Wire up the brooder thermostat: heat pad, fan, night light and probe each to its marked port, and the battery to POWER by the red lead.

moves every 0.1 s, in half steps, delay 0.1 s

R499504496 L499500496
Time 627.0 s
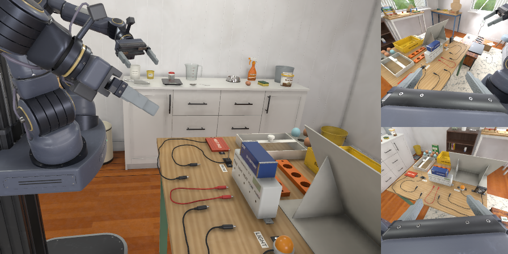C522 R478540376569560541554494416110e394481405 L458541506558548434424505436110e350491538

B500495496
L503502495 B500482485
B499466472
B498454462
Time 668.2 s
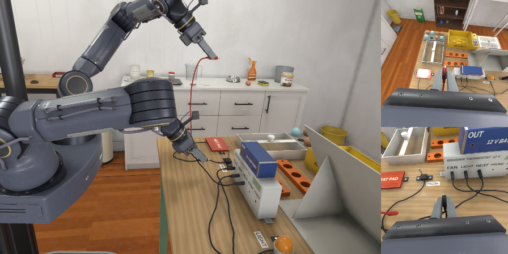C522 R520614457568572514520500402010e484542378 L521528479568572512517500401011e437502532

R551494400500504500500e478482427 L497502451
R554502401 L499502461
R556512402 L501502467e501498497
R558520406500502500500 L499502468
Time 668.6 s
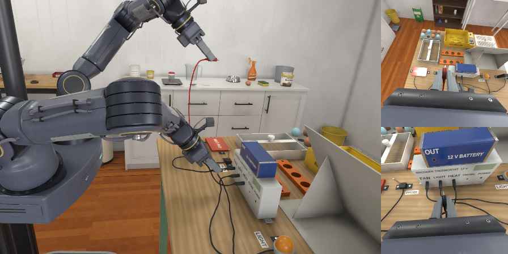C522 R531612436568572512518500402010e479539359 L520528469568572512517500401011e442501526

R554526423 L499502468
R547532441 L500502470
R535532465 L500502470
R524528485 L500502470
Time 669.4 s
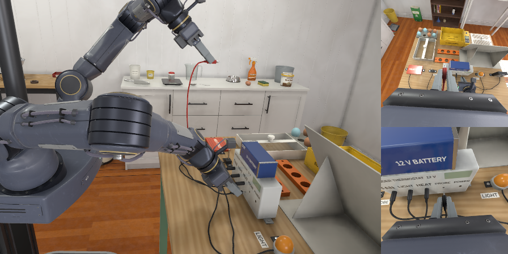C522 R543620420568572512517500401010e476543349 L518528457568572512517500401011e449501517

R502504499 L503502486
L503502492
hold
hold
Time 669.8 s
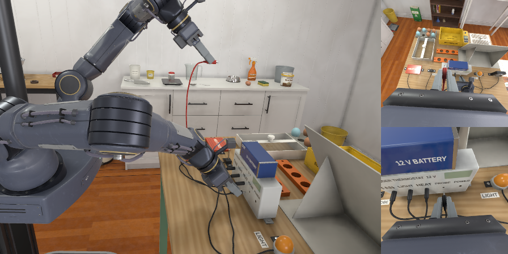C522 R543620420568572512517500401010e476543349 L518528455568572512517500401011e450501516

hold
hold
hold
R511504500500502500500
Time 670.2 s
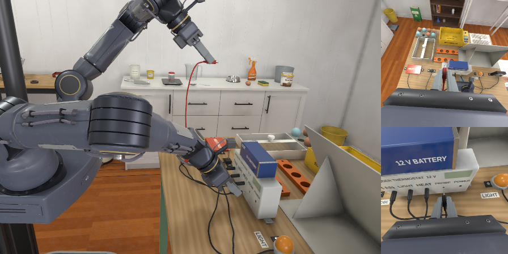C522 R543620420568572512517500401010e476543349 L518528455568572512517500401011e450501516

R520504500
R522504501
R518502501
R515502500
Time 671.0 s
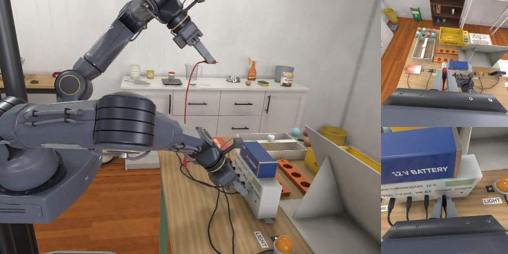C522 R548620421568573511516500401010e477544351 L517528455568572512517500401011e450501516

R527502497
R529502496
R527502497
hold
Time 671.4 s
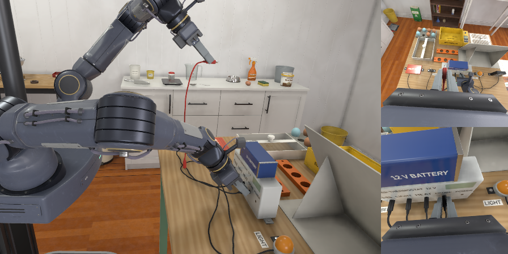C522 R550620422567574512517500401010e477544352 L517528455569572512517500401011e450501516

hold
R526502495
hold
R520502496
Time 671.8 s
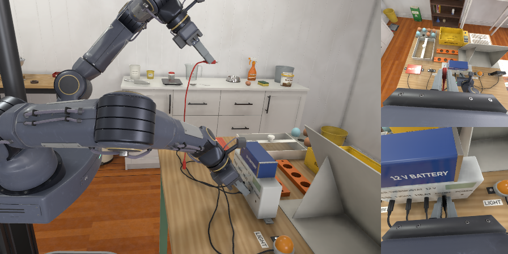C522 R550620422566574512517501401010e478544353 L517528455569572512517500401011e450501516

R512502497
R506504498
R501504497
R499504498
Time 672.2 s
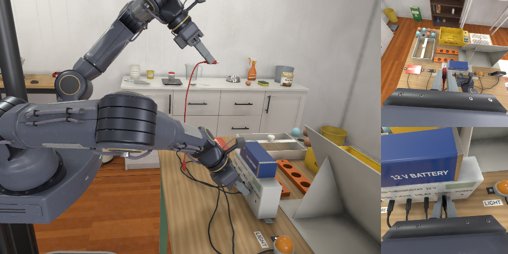C522 R550620422568573511516500401010e478544352 L518528455568572512517500401011e450501516

hold
hold
hold
hold
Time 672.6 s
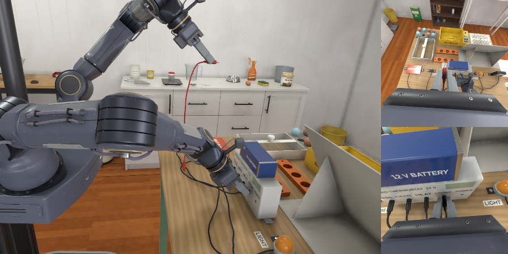C522 R550620422568572511516500401010e478544352 L518528455568572512517500401011e450501516

hold
hold
hold
hold
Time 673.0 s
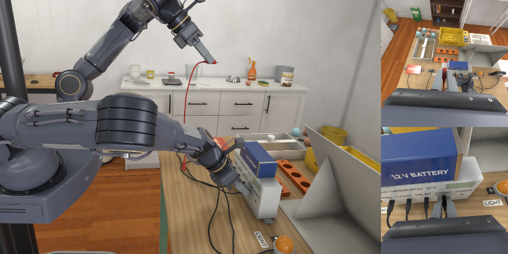C522 R550620422569572511516500401010e477544352 L518528455568572512517500401011e450501516

hold
hold
hold
hold
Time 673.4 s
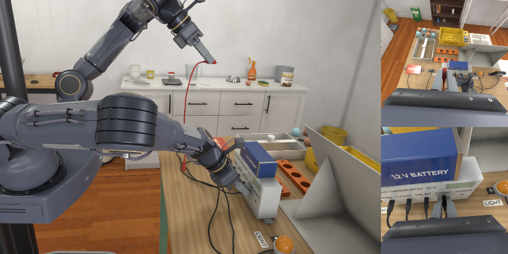C522 R550620422569572511516500401010e477544352 L518528455568572512517500401011e450501516

hold
R501504497500500500500
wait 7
R502504499500500500516
hold
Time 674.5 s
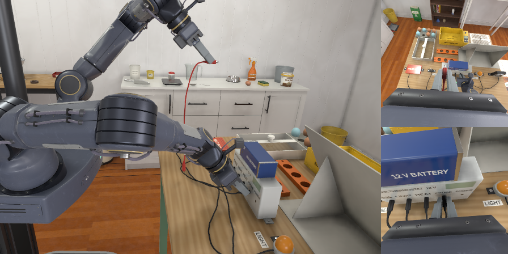C522 R550620422569572511516500401010e477544352 L518528455568572512517500401011e450501516

hold
hold
hold
R494492492 L502508488
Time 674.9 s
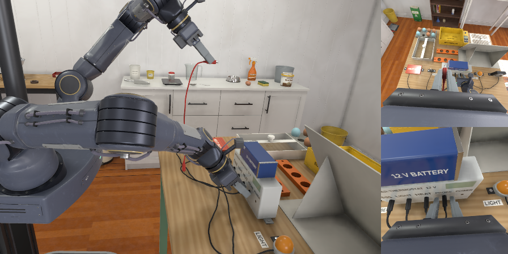C522 R550620422569572511516500401026e477544352 L518528455568572512517500401011e450501516

R481472480501500502500 L499518477
R468456461 L496528460
R461450445499498503500 L493534449
R461450428 L489542439501500502500
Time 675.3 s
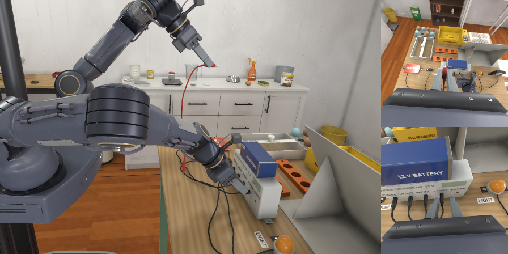C522 R545614418568572512516500401026e474538348 L517531451568572512517500401011e452501514

R461452419500496504500 L486552432
R461458414500496504500 L485560424
R463462413500496504500e416432462 L484566422e528516458
R465466413500496504500e412436468 L485570424
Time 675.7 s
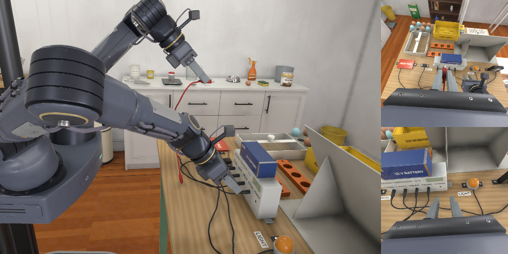C522 R536603401567573513519500402026e459524337 L513541437568572512517501401011e458504503

R465466408500496504500e408434478 L486578426
R466470406500496504500e406434488 L487582429
R467476407500494504500e410444493 L490586437
R470484409498494505500e417460490 L497590447
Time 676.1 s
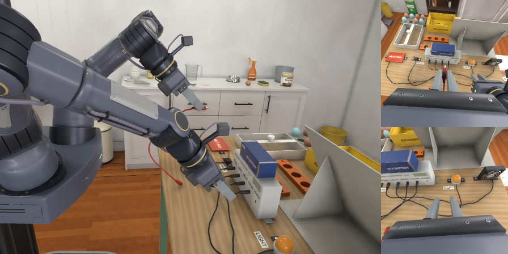C522 R528595382564575514521500402026e440513330 L510557422568572512517501402011e466510490

R470490409498496505500e420478482 L504598453
R477504425500496504500 L512598462
R485520443 L519604468
R494522470 L527598477
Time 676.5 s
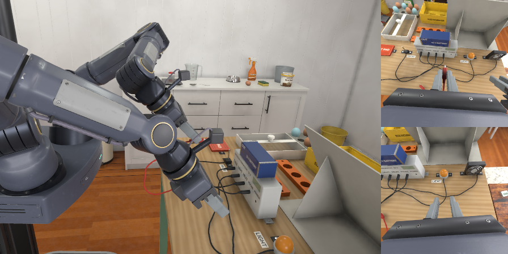C522 R521593363561578516525500403026e424512323 L510580412568572512517501402011e473522477

R499512487 L537598484
L545598488e523552492
L552592489
L561586491
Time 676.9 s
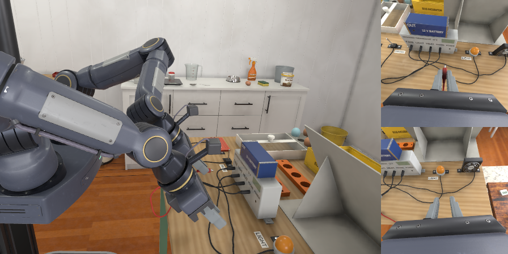C522 R520595360561578516525500403026e424512322 L517598409568572512517501402011e477531473

L570580492
L574568495
L574550499
L568534502
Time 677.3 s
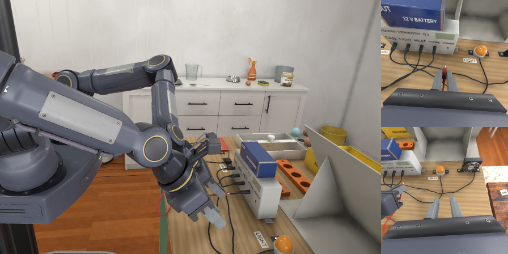C522 R520595360561578516525500403026e424512323 L531614408568573512517501402011e480544470

L562524502
L549516503
L536512502
L524506501
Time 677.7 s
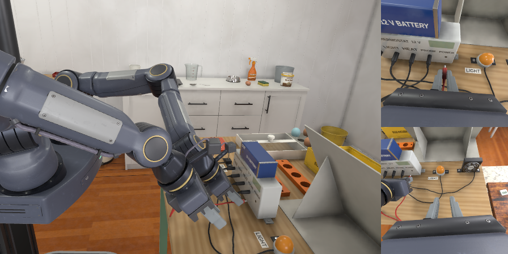C522 R520595360561578516525500403026e424512323 L544620409568573512517501401011e481550468

R503504497
hold
hold
L503504497
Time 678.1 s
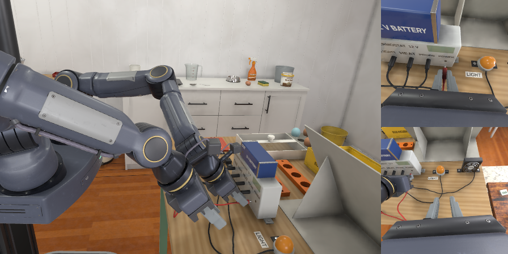C522 R520595360561578516525500403026e424512323 L546620409568572512517500401011e481551468

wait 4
L511504500
L520504500
L522504500
L519504498
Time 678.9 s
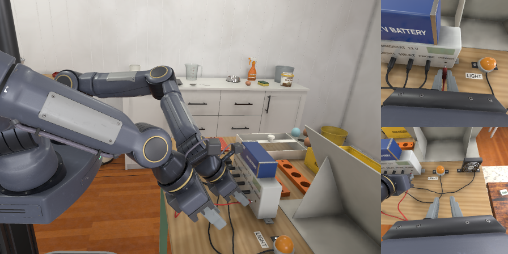C522 R520595360561578516525500403026e424512323 L548620410568572512517501401011e481552468

L517502499
L519502503
L523502503
L526502504
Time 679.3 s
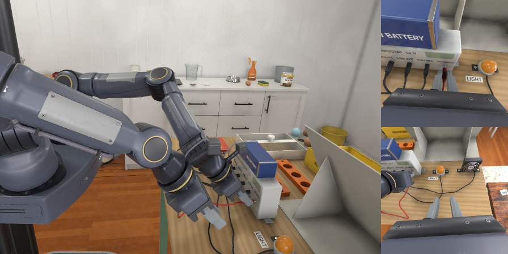C522 R520595360561578516525500403026e424512322 L550620410567573512517501401011e481552468

L528502505
L529502507
L527502506
hold
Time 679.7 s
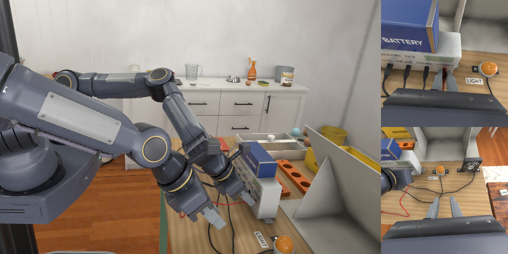C522 R520595360561578516525500403026e424513322 L551620410567574512517500401011e481553468

hold
L514502503
L506502499
L501504497500500496500
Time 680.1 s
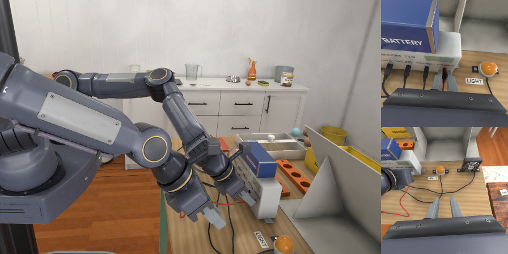C522 R520595360561578516525500403026e424513322 L551620410567574512517500401011e482553468

L499504498
L499504498
hold
hold
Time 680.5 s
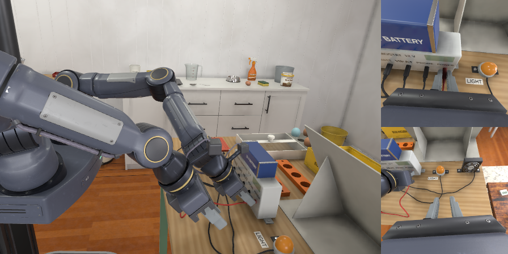C522 R520595360561578516525500403026e424512323 L551620410568572511516500401011e482552468

hold
L503504497500500500500
hold
hold
hold
L503504497
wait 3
L503504497500500500515
hold
hold
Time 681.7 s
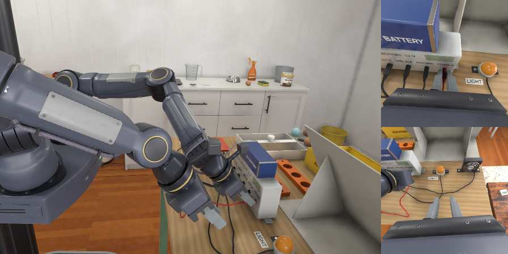C522 R520595360561578516525500403026e424512323 L551620410569572511517500401011e482553468

hold
hold
hold
R501502502500496500500 L500498500
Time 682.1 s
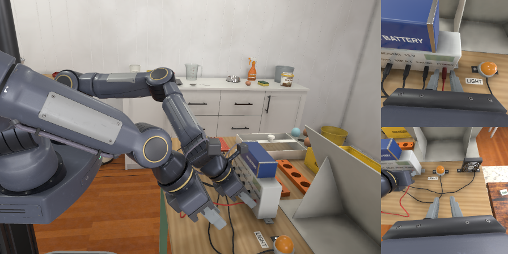C522 R520595360561578516525500403026e424512323 L551620410569572511516500401026e482553468

R497502519500488500500 L484482509501500502500
R491504541500478500500 L466464521
R485508563501470502500 L451456543
R481510573501466502500 L446456562501500502500
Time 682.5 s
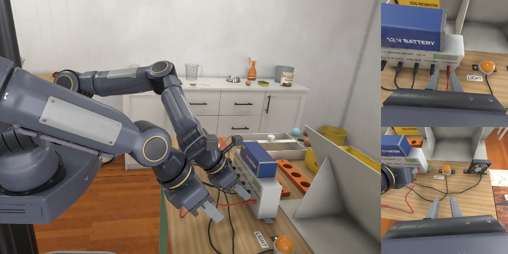C522 R518595367559578523536500407026e424514321 L546614413568572511516500401026e482548472

R480510576500464500500 L445458575502502504500
R478512577500464500500 L445460584500502504500
R478516577500464500500 L444466587500502504500
R480518576500464500500 L444470587500502504500
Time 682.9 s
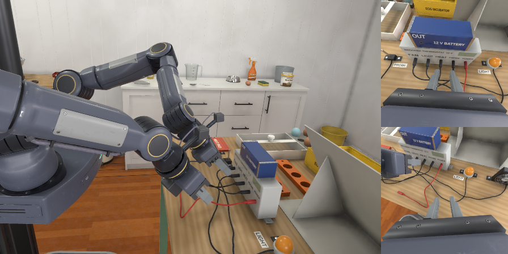C522 R513597385550578538561500421026e429522317 L532604432567573510515500401026e478531494

R477520575501464502500 L444472589500502504500e454442606
R479520572501466502500 L447474590500502504500e444446604
R479522572502464499500 L448476592502502504500e434444600
R479524572502464499500 L446478593502502504500
